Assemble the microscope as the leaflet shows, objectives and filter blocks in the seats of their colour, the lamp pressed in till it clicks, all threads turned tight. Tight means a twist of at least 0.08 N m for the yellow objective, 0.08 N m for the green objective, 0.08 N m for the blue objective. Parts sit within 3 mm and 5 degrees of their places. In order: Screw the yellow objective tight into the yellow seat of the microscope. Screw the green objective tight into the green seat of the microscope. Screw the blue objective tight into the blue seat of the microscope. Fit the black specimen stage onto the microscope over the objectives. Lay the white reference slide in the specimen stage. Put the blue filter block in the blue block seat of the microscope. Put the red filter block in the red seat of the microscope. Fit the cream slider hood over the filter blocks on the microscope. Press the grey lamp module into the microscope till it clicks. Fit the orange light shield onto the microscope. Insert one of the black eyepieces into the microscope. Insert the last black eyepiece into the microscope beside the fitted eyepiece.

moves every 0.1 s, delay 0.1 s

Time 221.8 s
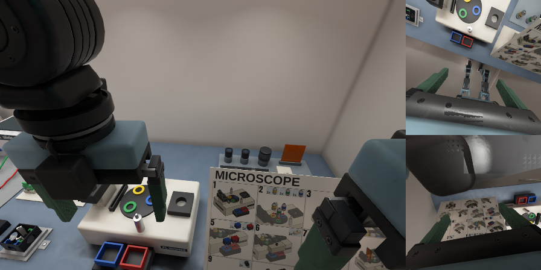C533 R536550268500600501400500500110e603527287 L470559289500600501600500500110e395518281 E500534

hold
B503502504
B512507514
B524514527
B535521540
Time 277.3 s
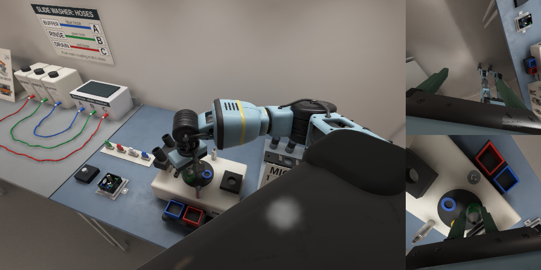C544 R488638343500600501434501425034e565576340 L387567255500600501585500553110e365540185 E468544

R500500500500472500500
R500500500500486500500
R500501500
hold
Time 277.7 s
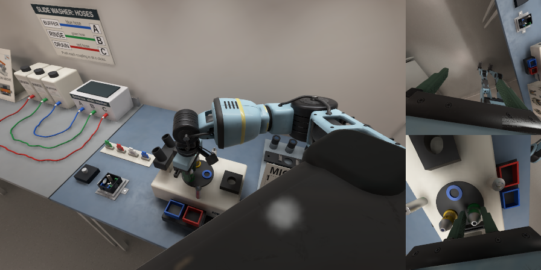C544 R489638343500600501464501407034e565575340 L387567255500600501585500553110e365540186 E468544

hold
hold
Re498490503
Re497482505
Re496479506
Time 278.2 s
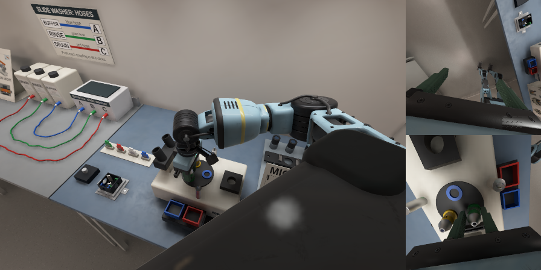C544 R488638344500600501463501407034e564571341 L387567255500600501585500553110e365540185 E468544

Re495480505
Re495480505
Re496483504
hold
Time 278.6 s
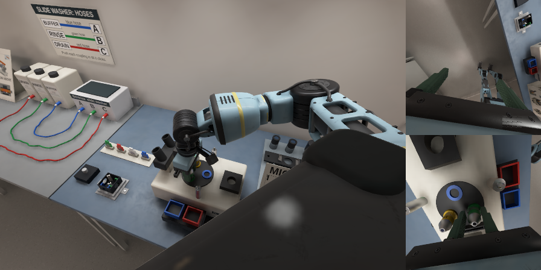C544 R488638344500600501463501407034e562563343 L387568255500600501585500553110e365540186 E468544

hold
hold
hold
R500500500
R499500500500502499483
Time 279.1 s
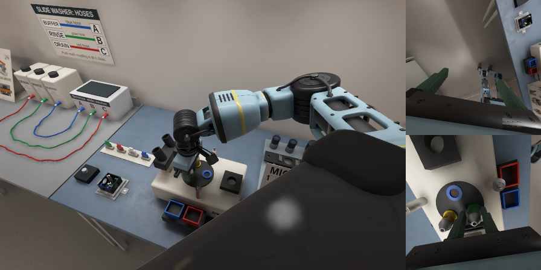C544 R488638343500600501463501407034e562563343 L387567254500600501585500553110e365540185 E468544

R499500500500512499500
R500500500500525500500
R500500501500538500500
R500499501500548500500
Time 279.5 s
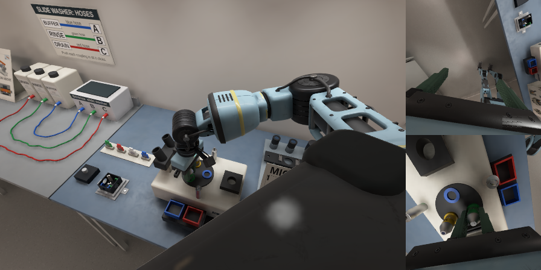C544 R488638343501600500441501419025e562564343 L387567254500600501585500553110e365540186 E468544

R500499501501552500500
R500499501501553500500
R500499501501553500500e501502499
R500499501501552500500
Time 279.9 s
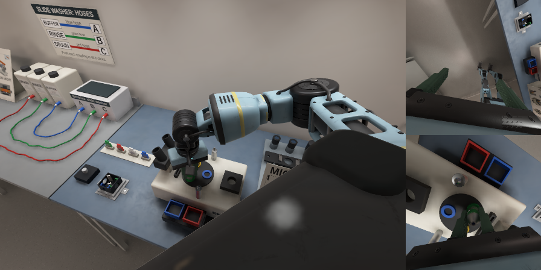C544 R488638343501600500401501483025e563566343 L387567254500600501585500553110e366540185 E468544

R501499501501552500500
R501499501501553499500
R501499501500553499500
R501499501500552500500
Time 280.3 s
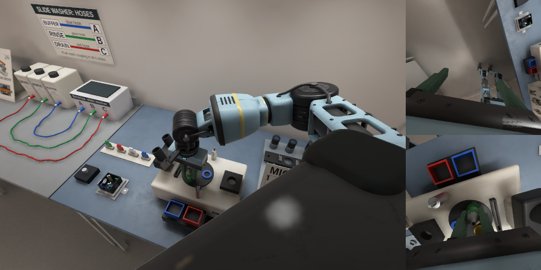C544 R488638343500600500418500557025e564569342 L387568255500600501585500553110e366540186 E468544

R501499501500552499500e500502499
R501499501500553499500
R501499501500553499500
R501499501500552499500
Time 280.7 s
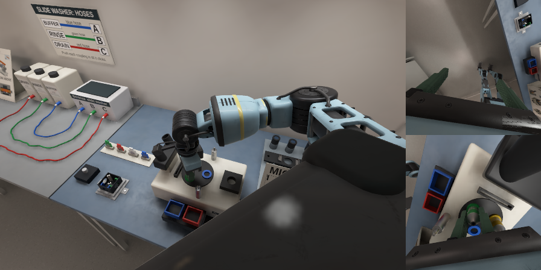C544 R488638343500600500483500598025e564571342 L387568255500600501585500553110e365540186 E468544

R501499501500552499500
R501499500500553499500
R501499500500553499500e501503499
R501499500500552500500
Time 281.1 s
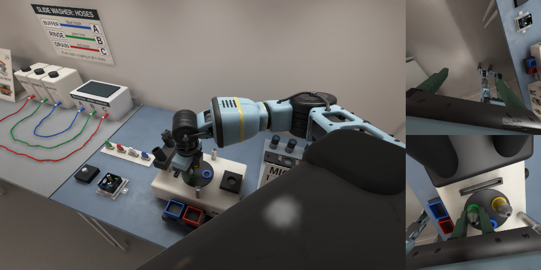C544 R488638343500600500549499587025e564573341 L387568255500600501585500553110e365540186 E468544

R501499500500552499500
R501499500500552499500
R501499500500552500500
R500499500500553500500
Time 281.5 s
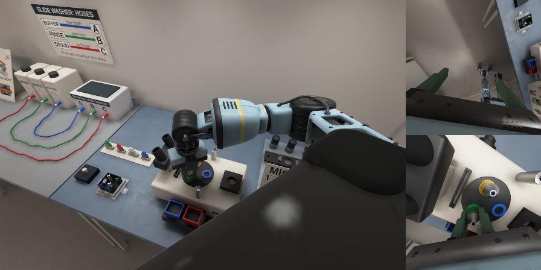C544 R488638344500600501598500519025e565576340 L387568255500600501585500553110e365540186 E468544

R500499500500553499500
R500499500500552500500e500504499
R500499500500552500500
R500499500500551499500
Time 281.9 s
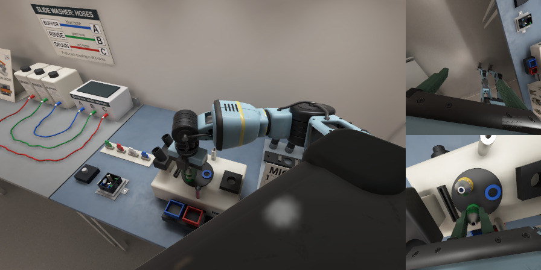C544 R488638343500600500583500444025e565579339 L387568255500600501585500553110e365540186 E468544

R500499500500543500500
R500499500500531500510
R500499500500506500509
R500500500500481500500
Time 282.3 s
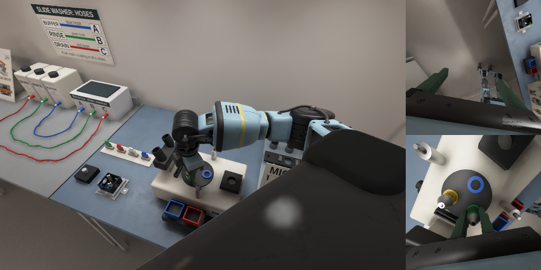C544 R488638343500600501543500410032e565581338 L387568255500600501585500553110e365540186 E468544

R500500500500462500500
R500500500500451500500
R500501499500447500500e499490504
R500500500500447500500
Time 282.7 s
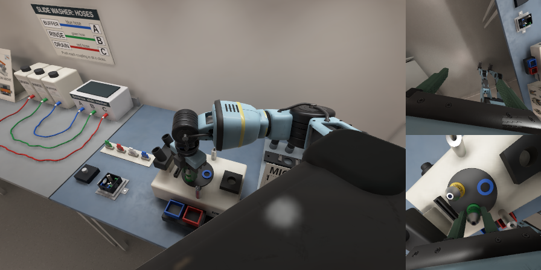C544 R488638343500600501585500448034e565578339 L387568255500600501585500553110e365540186 E468544

R500500500500447500500
R500500500500446500500
R501500500500446500500
R500499501500447500500
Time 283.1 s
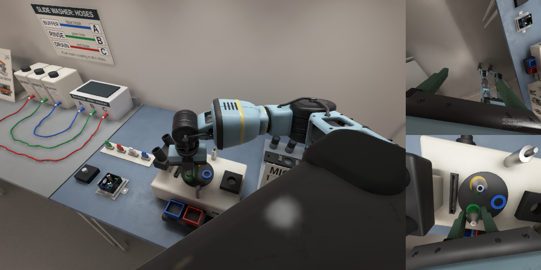C544 R488638343501600501597499525034e564575340 L387568255500600501585500553110e365540186 E468544

R500500500500447500500
R500500500500446500500
R500500500500446500500e498490503
R500500500499447500500
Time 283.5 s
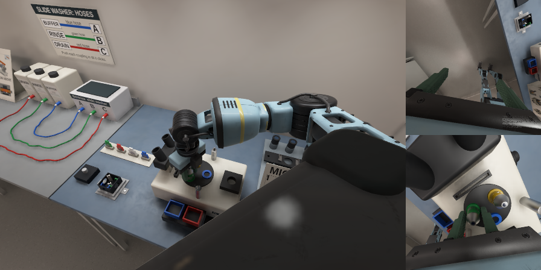C544 R488638343501600501550499587034e564572341 L387568255500600501585500553110e365540186 E468544

R500500500500447500500
R500500500500446500500
R500499500500446500500
R500500500500447500500
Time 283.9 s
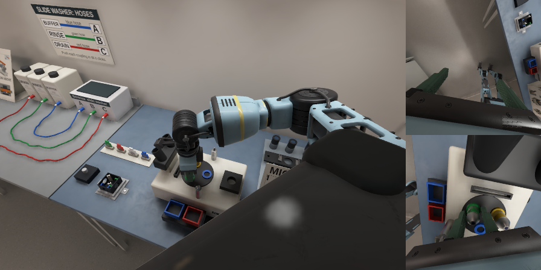C544 R488638344501600501472499596034e563570342 L387568255500600501585500553110e365540186 E468544

R500500500499447500500
R500500500499446500500
R500500500500446500500e498492502
R500500500500446500500
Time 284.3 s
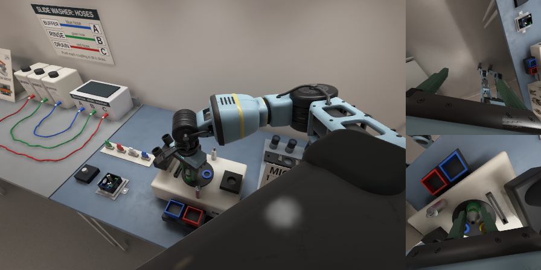C544 R488638344501600500417501556034e563568342 L387568255500600501585500553110e365540186 E468544

R500499500500447500500
R500500500500447500500
R500500500500446500500
R500500500499446500500
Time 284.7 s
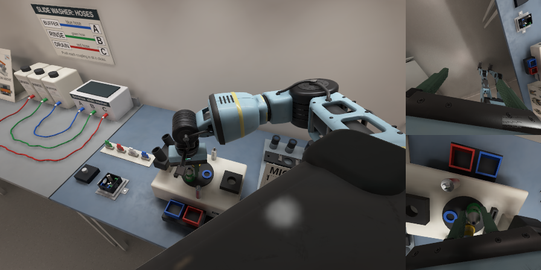C544 R488638343501600501402501480034e563565343 L387568255500600501585500553110e365540186 E468544

R500500500499447500500
R500500500500448500500e498493501
R500500500500456500500
R500500500500467500500
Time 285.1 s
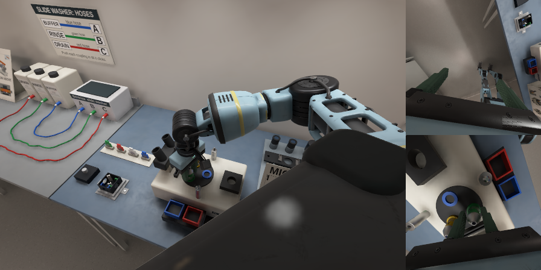C544 R488638344501600501453501412034e562563343 L387568255500600501585500553110e365540186 E468544

R501501500500482500500
R500500500500494500500
R500500500500499500500
hold
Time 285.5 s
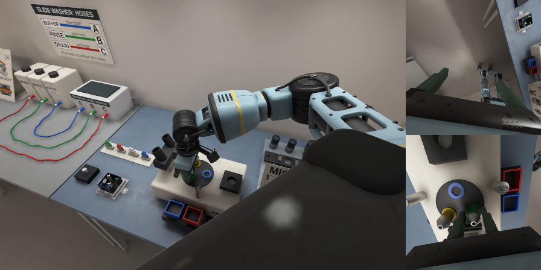C544 R488638344501600501475501403034e562563343 L387568255500600501585500553110e365540186 E468544

R500500500500502500483
R500500500500513500500
R500500500500526500500
R500500500500539500500
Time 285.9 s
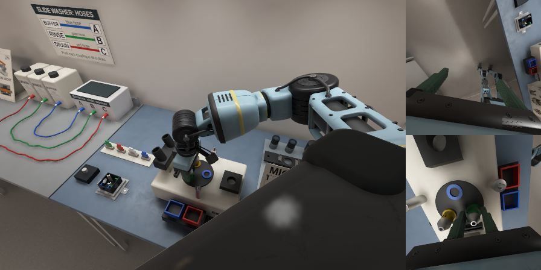C544 R488638343501600500457501410029e562563343 L387568255500600501585500553110e365540186 E468544

R500500500500548500500
R500500501500553500500e501502500
R500500501500554500500
R500500501501554500500
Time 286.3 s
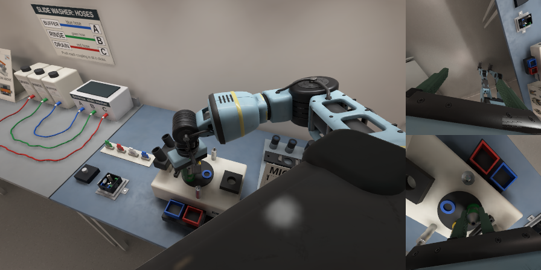C544 R488638343500600500411500455025e562564343 L387568255500600501585500553110e365540186 E468544

R501500501500553499500
R501499501500553499500
R501499501501554499500
R501499501501554499500
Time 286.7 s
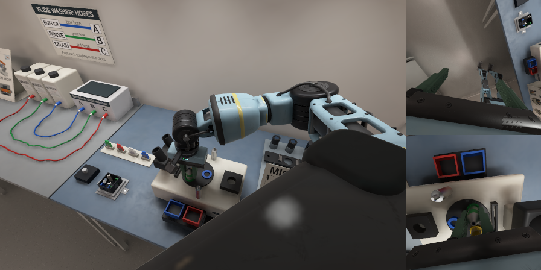C544 R488638343500600500405500532025e563567343 L387568255500600501585500553110e365540186 E468544

R501499501500554499500e500502499
R501499501500554500500
R501499501500553499500
R501499501500553499500
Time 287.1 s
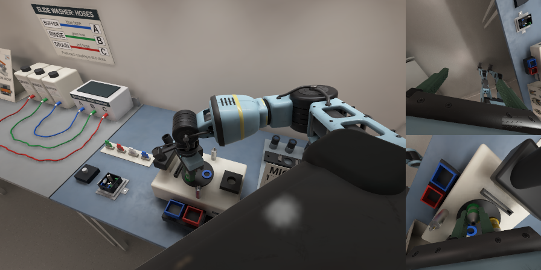C544 R488639343500600500467500594025e563570342 L387568255500600501585500553110e365540186 E468544

R501499501500554499500
R501499501500554499500
R501499501500554500500
R501499500500553500500e501503499
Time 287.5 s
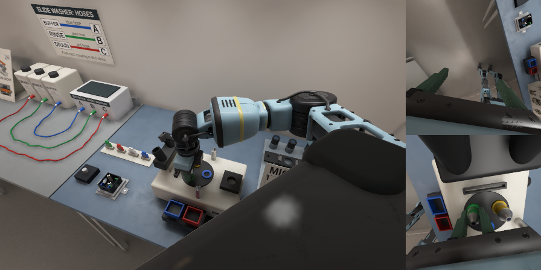C544 R488639344500600500535500593025e564572341 L387568255500600501585500553110e365540186 E468544

R501499500500553499500
R501499500500554499500
R501499500500554500500
R501499500500553499500
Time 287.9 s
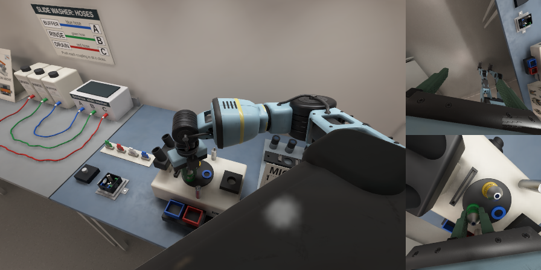C544 R488639344500600500595500530025e564575340 L387568255500600501585500553110e365540186 E468544

R500499500500553499500
R500499500500554500500e500505499
R500499500500554500500
R500499500500554499500
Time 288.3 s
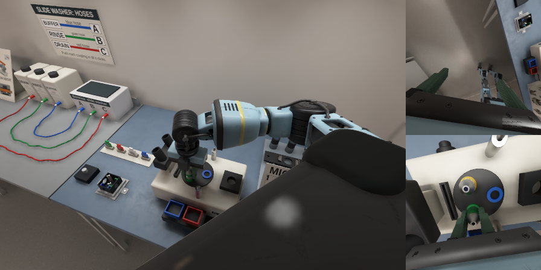C544 R488638343500600500588500453025e565578339 L387568255500600501585500553110e365540186 E468544

R500499500500552500500
R500499500500544500500
R500499500500531499510
R500499500500506500509
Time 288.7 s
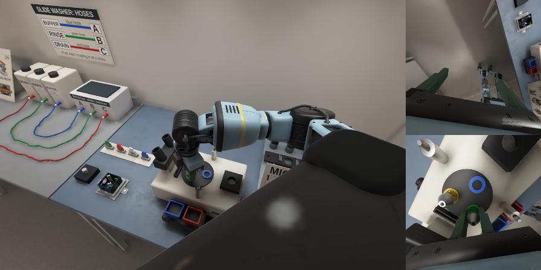C544 R488638343501600501542500409027e565581338 L387567255500600501585500553110e365540185 E468544

R500499500500481500500
R500501500500462500500e499491503
R500501500500451500500
R500500500500447500500
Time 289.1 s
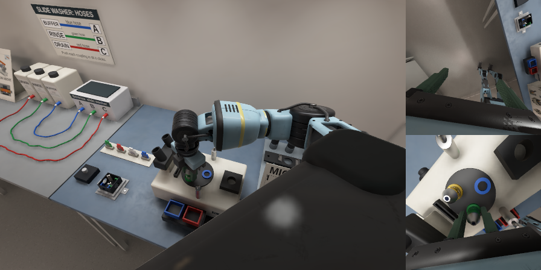C544 R488638344500600501579500439034e565578339 L387568255500600501585500553110e365540186 E468544

R500501500500446500500
R500500500500446500500
R500499500500447500500
R501500499500447500500
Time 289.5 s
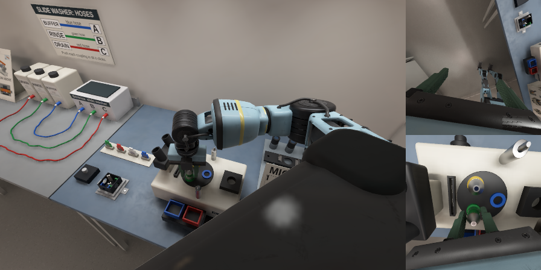C544 R488639344500600501599499515034e564576340 L387568255500600501585500553110e365540186 E468544

R500500500500446500500
R500500500500446500500e498491504
R500500500500447500500
R500500500500447500500
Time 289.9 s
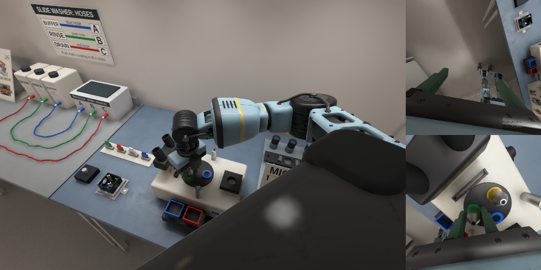C544 R488638343501600501566499575034e564573341 L387568255500600501585500553110e365540185 E468544

R500499501500446500500
R500500500500446500500
R500500500499447500500
R500499500499447500500
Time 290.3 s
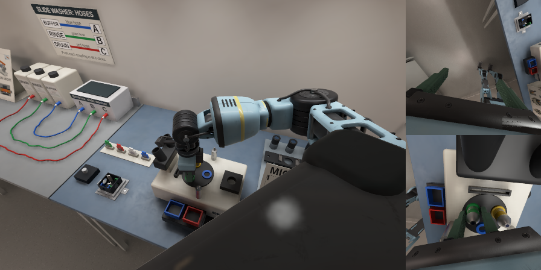C544 R488638343501600500482500598034e564570342 L387567254500600501585500553110e365540185 E468544

R500500500500446500500e498491502
R500501500500446500500
R500499500500447500500
R501500500500447500500
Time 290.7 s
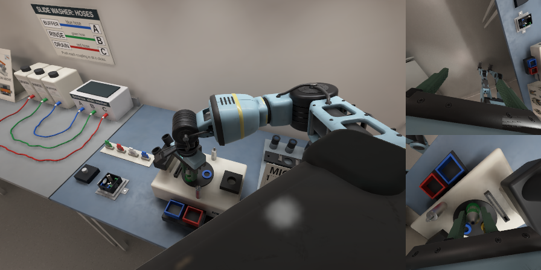C544 R488638343501600501417500556034e563567342 L387568255500600501585500553110e365540186 E468544

R500500500500446500500
R500500500499446500500
R500500500499447500500
R500500500500447500500
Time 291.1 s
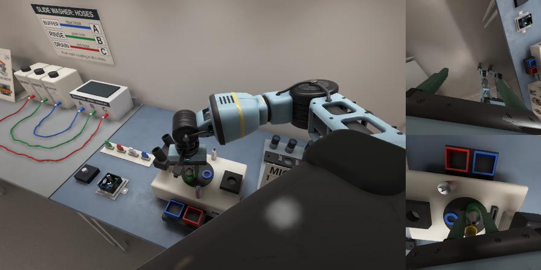C544 R488638343501600500402501480034e563566343 L387568255500600501585500553110e365540186 E468544

R500500500500446500500e498492502
R500500500500446500500
R500500500500448500500
R500500500500456500500
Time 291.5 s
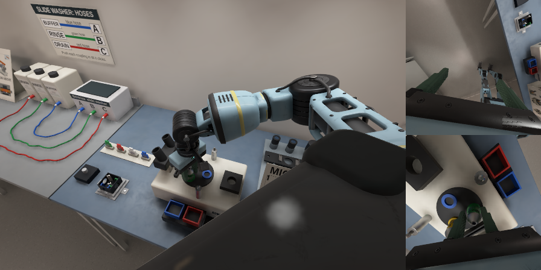C544 R488638343501600501438501421034e562563343 L387567254500600501585500553110e365540185 E468544

R500500500500467500500
R500500500500482500500
R500500500500494500500
hold
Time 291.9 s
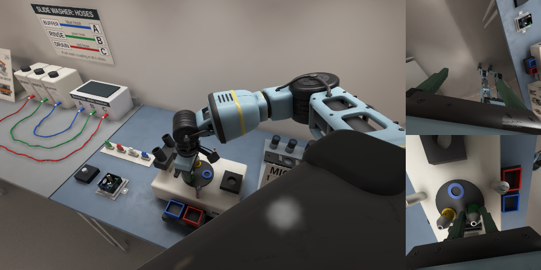C544 R488638343501600501475501403034e562563343 L387567254500600501585500553110e365540185 E468544

hold
R500500500500513500483
R500500500500527500500
R500500500500539500500
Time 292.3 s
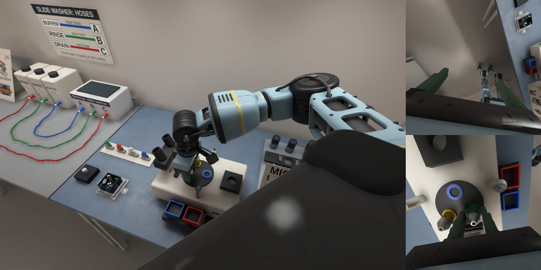C544 R488638343501600501462501407028e562563343 L387567254500600501585500553110e365540185 E468544

R500500501500547500500e501501499
R500500501500551500500
R500500501500552500500
R500499501500552500500
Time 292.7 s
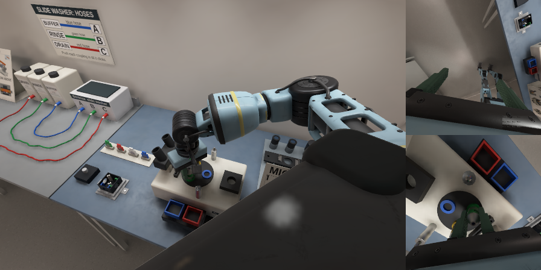C544 R488639343501600500407501462025e562565343 L387568255500600501585500553110e365540186 E468544

R500499501500552500500
R501499501500552500500
R501499501500552500500
R501499501500552499500e500502500
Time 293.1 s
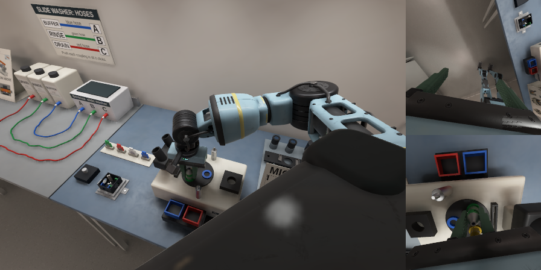C544 R488639343500600500407500538025e563568342 L387568255500600501585500553110e366540186 E468544

R501499501500552499500
R501499501500552499500
R501499501500552499500
R501499501500552499500
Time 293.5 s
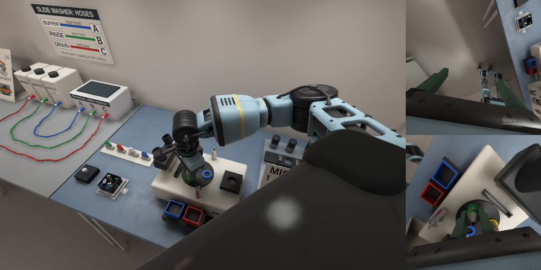C544 R488639343500600500460500592025e564569342 L387568255500600501585500553110e365540186 E468544

R501499501500552499500
R501499501500552499500
R501499501500552499500e501503499
R501499500500552499500
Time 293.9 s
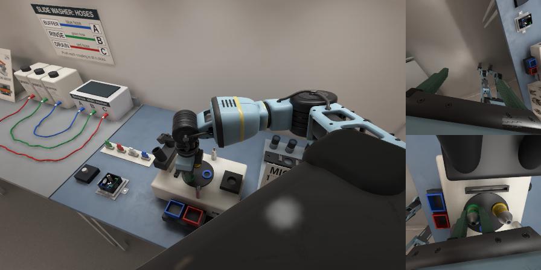C544 R488639343500600500536500593025e564572341 L387568255500600501585500553110e365540186 E468544

R501499500500552499500
R501499500500552500500
R501499500500552500500
R501499500500552499500
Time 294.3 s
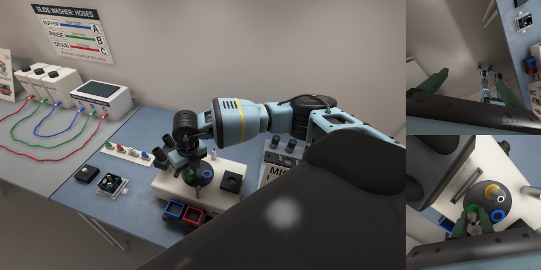C544 R488639343500600500586500550025e564574340 L387568255500600501585500553110e366540185 E468544

R501499500500551499500e500503499
R500499500500547500500
R500499500500542499500
R500499500500535499500
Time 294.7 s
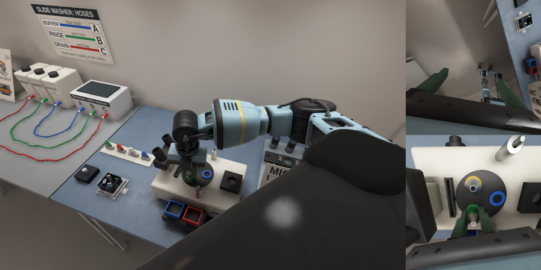C544 R488639343500600500598500480025e565576340 L387568255500600501585500553110e365540186 E468544

R500499500500528500500
R500499500500522500500
R500499500500518500500
R500499500500515500500
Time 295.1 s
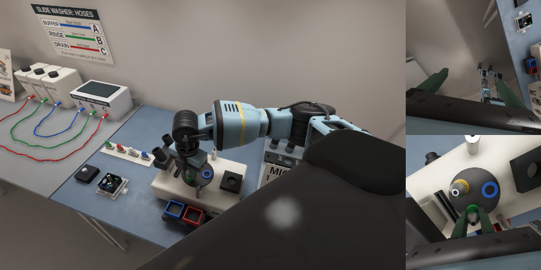C544 R488639343500600500583500444025e565579339 L387568255500600501585500553110e365540186 E468544

R500499500500512500500
R500499500500508500500
hold
hold
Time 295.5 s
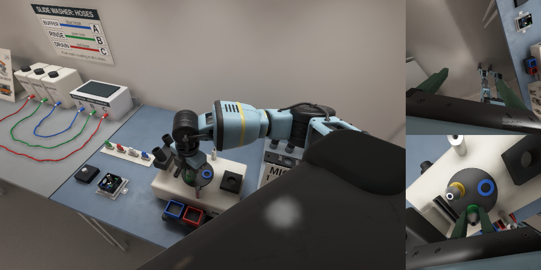C544 R488639343500600500574500433025e565579339 L387568255500600501585500553110e365540185 E468544

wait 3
R499498500
hold
hold
R499498500500501500510
R499498500500501500508
hold
hold
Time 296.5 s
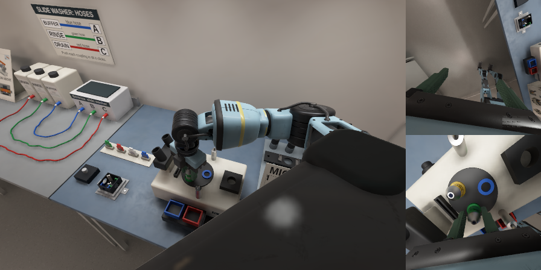C544 R488638344500600501574500433033e565579339 L387568255500600501585500553110e365540186 E468544

R501496500
R501488500
R500480500
R500476499
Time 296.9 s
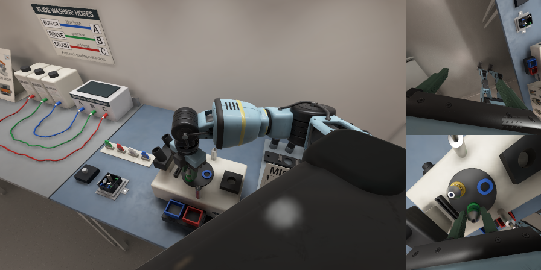C544 R488635344500600501574500433033e565577339 L387568255500600501585500553110e365540186 E468544

R510478503500498500500
R528485509500496499500
R545494513500493500500e542486495
R556501516500488500500e553485489
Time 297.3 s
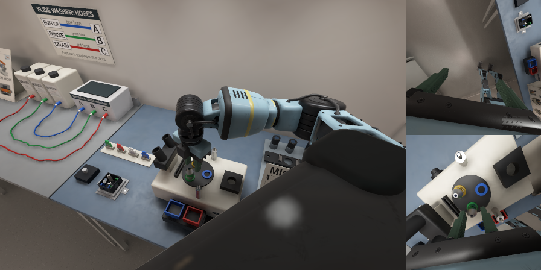C544 R496627346501600501577500436033e576572339 L387568255500600501585500553110e366540186 E468544

R561505517499485500508e555486483
R562508517499485500500e553485479
R563510515500486500500
R563510512500487500500
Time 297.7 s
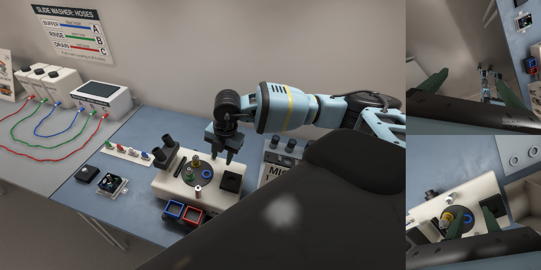C544 R522629353500600500588500453041e598566331 L387568255500600501585500553110e365540186 E468544

R563509508500487500500
R564510502500486500500
R564511495500487500500
R563511489500487500500
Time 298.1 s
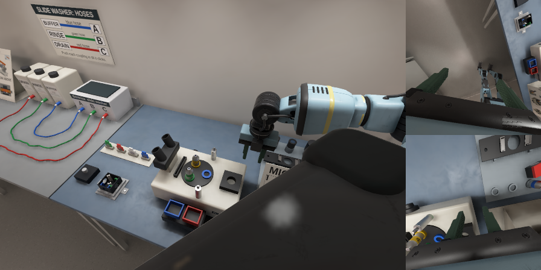C544 R546633356500600500595500469041e612560321 L387568255500600501585500553110e365540186 E468544

R561510483500487500500
R559511477500487500500
R556512474500487500500
R552513474500486500500e515475469
